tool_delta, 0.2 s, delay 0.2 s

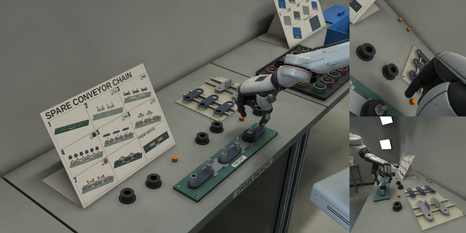R 297 877 1381, 10 98 17, -75 -4 66, 34, tips 21 28 176, 22 105 178, 9 61 105, -14 57 94, -30 56 85. Base. Camera 968, 2 54 84, 100 -3 0

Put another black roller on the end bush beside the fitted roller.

R413539519501501501499t501500500i500500500m500501499r500500500l500500499 B500500500
